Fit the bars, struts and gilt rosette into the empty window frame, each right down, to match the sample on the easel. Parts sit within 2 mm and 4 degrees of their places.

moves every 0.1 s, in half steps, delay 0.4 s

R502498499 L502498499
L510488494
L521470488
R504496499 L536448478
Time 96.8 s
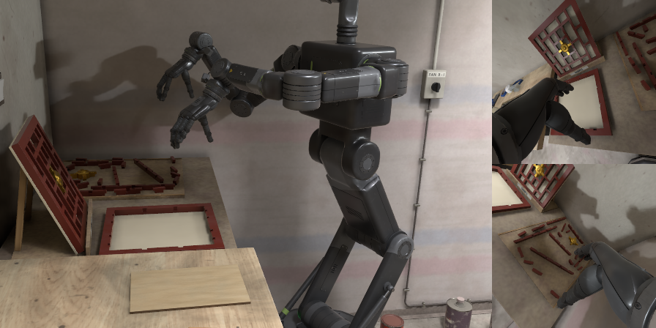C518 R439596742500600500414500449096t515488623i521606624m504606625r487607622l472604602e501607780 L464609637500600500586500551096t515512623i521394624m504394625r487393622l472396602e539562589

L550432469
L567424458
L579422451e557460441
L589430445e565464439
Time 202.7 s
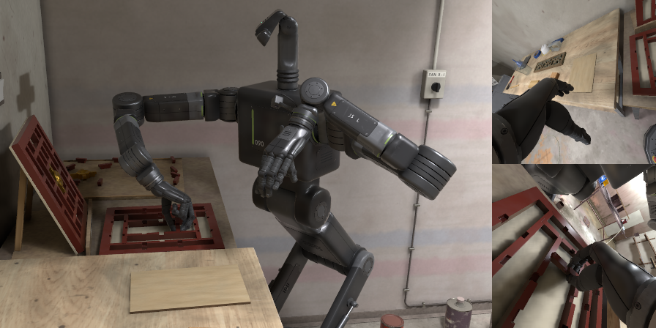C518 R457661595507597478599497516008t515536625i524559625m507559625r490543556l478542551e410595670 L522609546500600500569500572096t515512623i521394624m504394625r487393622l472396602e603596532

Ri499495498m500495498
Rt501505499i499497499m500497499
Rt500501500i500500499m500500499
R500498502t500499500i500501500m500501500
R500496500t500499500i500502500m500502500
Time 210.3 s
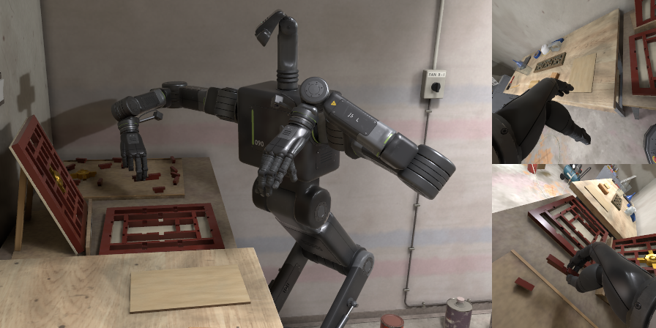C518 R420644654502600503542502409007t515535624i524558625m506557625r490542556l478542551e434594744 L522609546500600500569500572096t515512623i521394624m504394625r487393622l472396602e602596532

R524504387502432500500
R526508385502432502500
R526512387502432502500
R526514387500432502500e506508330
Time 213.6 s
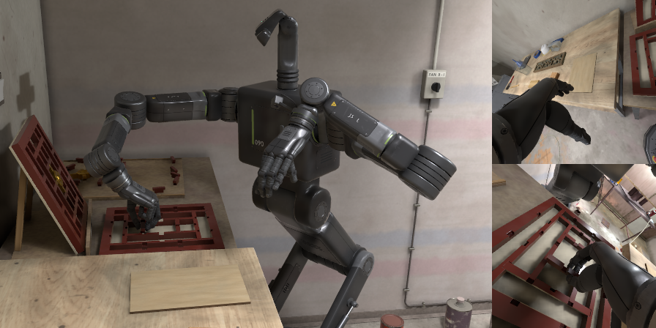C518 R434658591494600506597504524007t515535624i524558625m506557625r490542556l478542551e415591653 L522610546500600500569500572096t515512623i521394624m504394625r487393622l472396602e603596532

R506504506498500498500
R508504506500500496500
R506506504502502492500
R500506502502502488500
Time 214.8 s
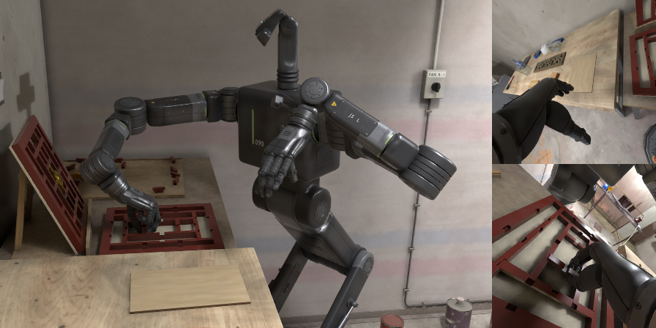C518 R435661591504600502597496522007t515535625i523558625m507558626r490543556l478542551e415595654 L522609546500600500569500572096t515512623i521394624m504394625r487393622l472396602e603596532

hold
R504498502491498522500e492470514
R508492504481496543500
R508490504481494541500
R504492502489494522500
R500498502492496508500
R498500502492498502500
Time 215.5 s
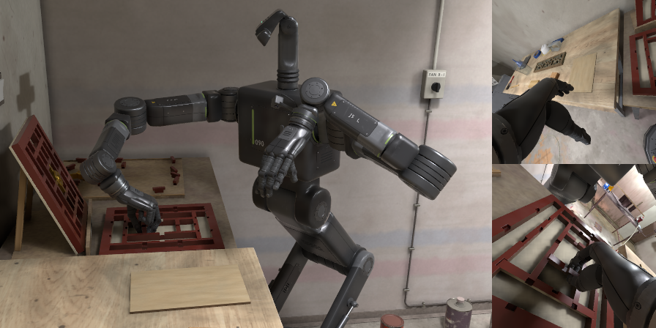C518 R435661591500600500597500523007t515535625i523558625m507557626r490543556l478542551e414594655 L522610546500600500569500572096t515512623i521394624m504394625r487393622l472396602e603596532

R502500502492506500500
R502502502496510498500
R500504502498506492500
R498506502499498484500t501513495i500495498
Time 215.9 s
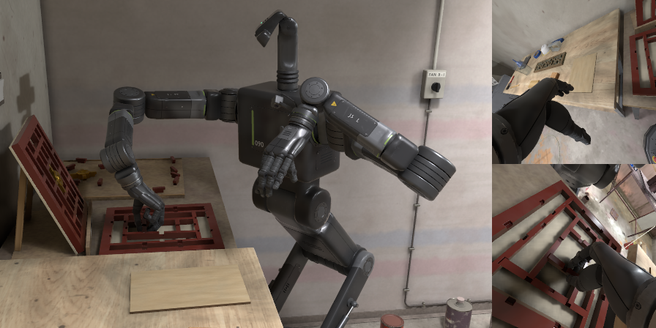C518 R435660591481598491594521525007t515535625i523558625m507557626r490543556l478542551e413588658 L522609546500600500569500572096t515512623i521394624m504394625r487393622l472396602e602596532

R496506502499496484500
R496506504502498488500
R496504504502500494500
hold
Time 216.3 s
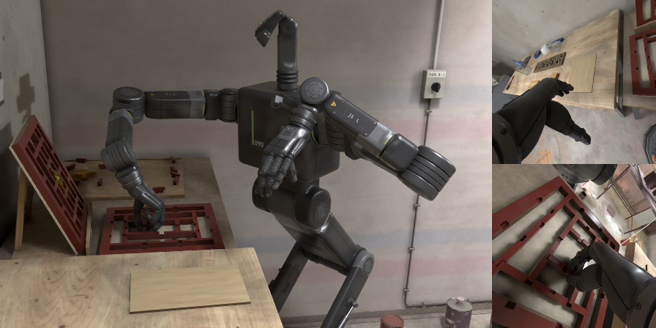C518 R435661591482598488596520521007t515535625i523557625m507557626r490543556l478542551e412589661 L522609546500600500569500572096t515512623i521394624m504394625r487393622l472396602e602596532

R498506504
hold
hold
R498504504t500507498i500498499m499497499
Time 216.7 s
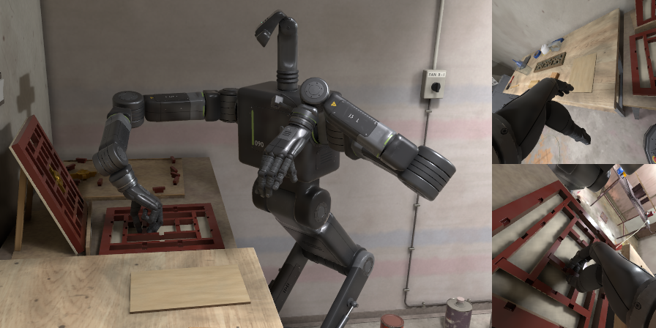C518 R435661591491599488597511522007t515535624i524558625m507557626r490543556l478542551e412592661 L522609546500600500569500572096t515512623i521394624m504394625r487393622l472396602e602596532

R498502504t500501500i500500501m500500501
Rt500499500i500501500m500501500
Rt500499500i500502500m500502500
R498500504t500498499i500503499m500502499
Rt500498499i500504500m500503499
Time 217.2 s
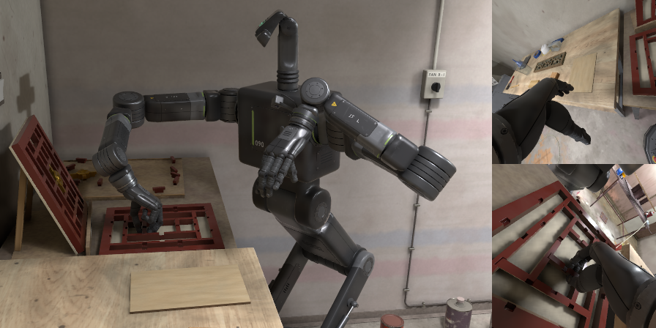C518 R435662591491599489597511522008t515534624i524558625m506557626r490543556l478542551e412592661 L522609546500600500569500572096t515512623i521394624m504394625r487393622l472396602e602596532

R500494502t500493500i500510501m500509500r500498504l500499502
R502486502t500494500i500511501m500508500r500499504l501498505e500490502
R502474502i500511501r500498507l500499504e500482500
R500466502t500499500i500501500e500478502
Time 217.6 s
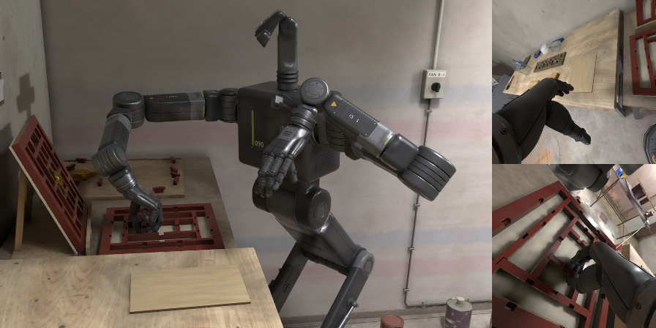C518 R435662591491599489597511522012t515532624i523559624m506559626r490543556l478542551e412592661 L522610546500600500569500572096t515512623i521394624m504394625r487393622l472396602e602596532

R500474502r500500503l500500502
Rr500500502
Ri500498500r500500502
Rl500500502
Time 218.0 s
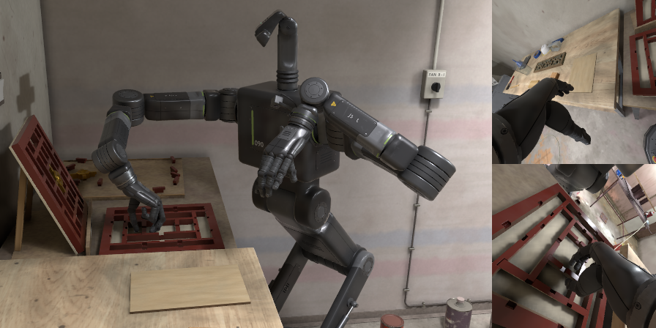C518 R435659591491599489597511522028t515526624i523571625m507568625r490541562l478540555e412590661 L522609546500600500569500572096t515512623i521394624m504394625r487393622l472396602e602596532

Rr500500502
Rt500499501i500502501m500499500
Rt500491502i499512502m499491494
Rt500478502i497525502m498481478
Rt500468499i496532498m499480463
Rt500471497i494525496m502488461l501499501
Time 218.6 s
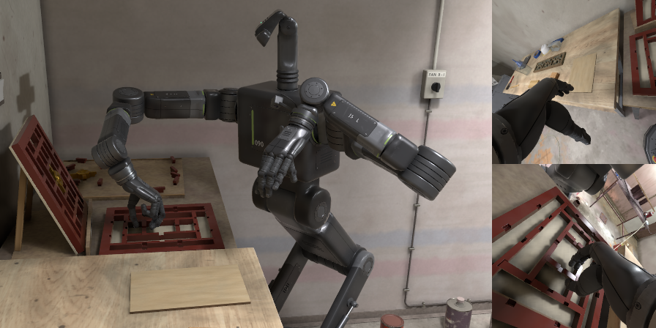C518 R435656591491599489597511522026t515526624i523567625m507568625r490541565l478540558e412589661 L522610546500600500569500572096t515512623i521394624m504394625r487393622l472396602e602596532

Ri494514496m501495473
Rm500498490
Rm500499495
hold
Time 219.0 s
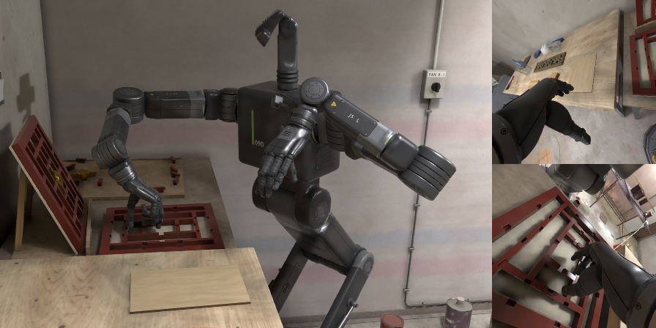C518 R435656591491599489597511522049t515506626i521592627m505548602r490541566l478540559e412589661 L522609546500600500569500572096t515512623i521394624m504394625r487393622l472396602e602596532

hold
hold
R498496506500502500500t500509501i500489502
R492492514500506500500t500515501i500483502
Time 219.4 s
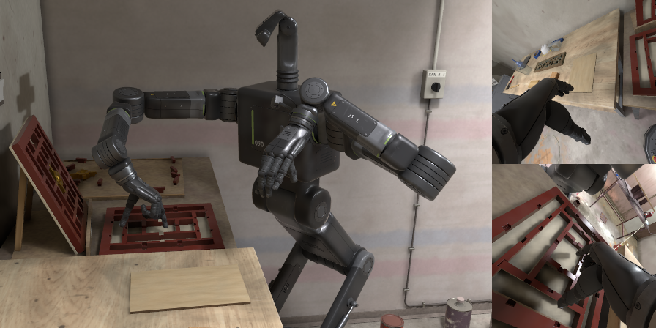C518 R435656591491599489597511522071t515488623i515606624m506543577r490541566l479539560e412589661 L522609546500600500569500572096t515512623i521394624m504394625r487393622l472396602e602596532

R472474545500522498500t500515501i500484501
R451458578502540498500t500512500i500490500
R432454608502556496500t500505500i500496500r500500499e483474643
R424464621502564496500
R418474627502568496500t500504500i500497500
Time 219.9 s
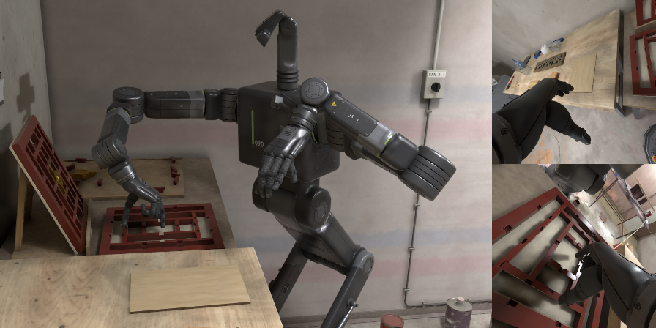C518 R434656592491599489597511521058t515496624i515595625m506544574r490541566l479539560e412588662 L522610546500600500569500572096t515512623i521394624m504394625r487393622l472396602e602596532

R418480627502568496500t500509500i500492500m500500498r500500498l500500498
R418484627502566496500t500501500i500498500m501500500r500499500l500501500
R418486625502566496500i500503500m500500501r500500501l500500501
R418490625502568496500m500500501l500500501
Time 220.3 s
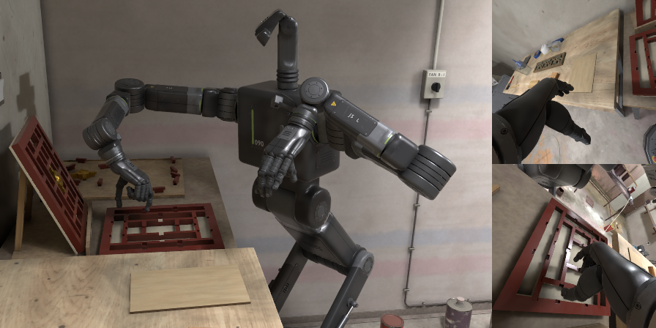C518 R423649610490599493599509488043t515507624i515586625m506544574r490541566l479539560e409585687 L522609546500600500569500572096t515512623i521394624m504394625r487393622l472396602e603596532

R416492627500568496500
R416496627500568496500
R416498627500568496500
R418500625500568496500
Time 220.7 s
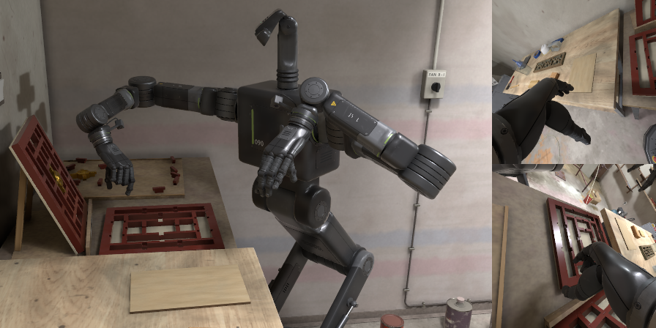C518 R407646634491600498584507446038t515510624i515583626m507543574r490540565l479539559e415587716 L522609546500600500569500572096t515512623i521394624m504394625r487393622l472396602e603596532

R418502625500566496500e552518556
R418504625498566496500e546522546 Le494506498
R416506625498566498500e539522537
R418510623498566498500
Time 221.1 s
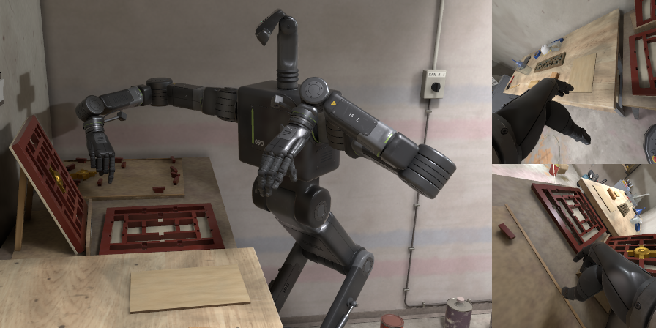C518 R390645659494600501551504414041t515508624i515586625m506544574r490540566l479539560e426591736 L522609546500600500569500572096t515512623i521394624m504394625r487393622l472396602e603596532

R420520623498566498500
R430524608498560500500
R441528590498550500500
R462534555500530500500
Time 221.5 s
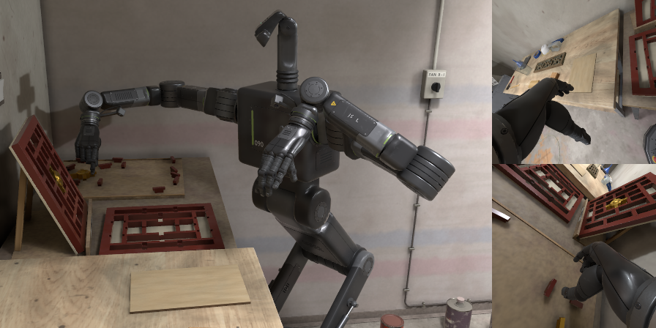C518 R374646684498600501508501400041t515508624i515586625m506544574r490540566l479539560e436594746 L522609546500600500569500572096t515512623i521394624m504394625r487393622l472396602e602597532

R481536527502516500500
R494524504
hold
hold
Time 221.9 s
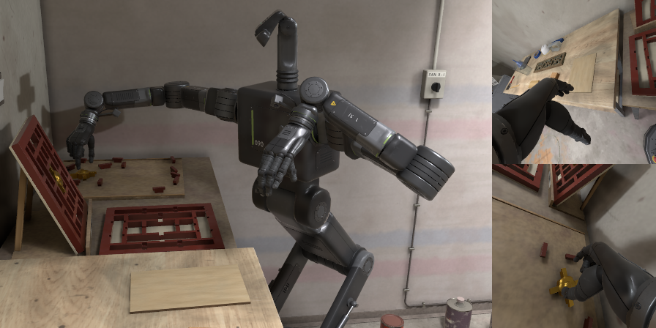C518 R360650706500600499468499405041t515508624i515586625m506544574r490540566l479539560e439595749 L522609546500600500569500572096t515512623i521394624m504394625r487393622l472396602e602597532

hold
R500498498
R500506498t500506500i500495500
R500522496
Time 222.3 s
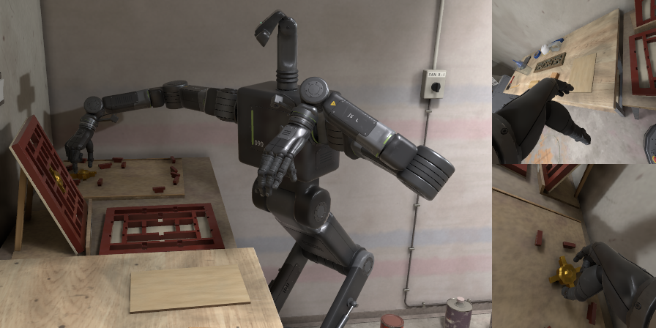C518 R358656710500600500461500408041t515508624i515586625m506544574r490540566l479539560e438595748 L522609546500600500569500572096t515512623i521394624m504394625r487393622l472396602e602597532

R502528496i500495500
R502522496t500504500i500495500
R500510498i500495500
Rt500503500i500495500
Rt500499500i500499500
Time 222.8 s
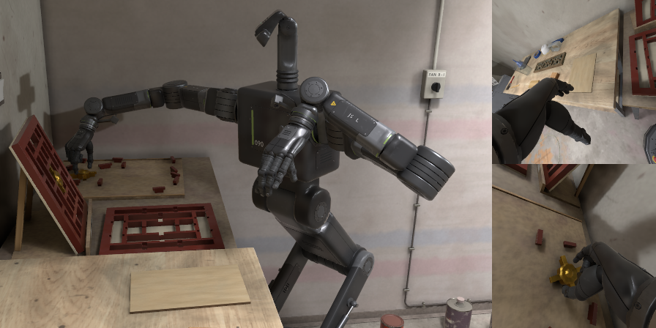C518 R358657710500600500462500408035t515512624i515582625m506544574r490540566l479539560e438595748 L522609546500600500569500572096t515512623i521394624m504394625r487393622l472396602e602597532

Rt501507499i501492499m500500499r500500499l500500499
Rt501516497i501484497m500500497r500500497l501500497
Rt501522496i502479496
Rm500500497r500500497l501501497
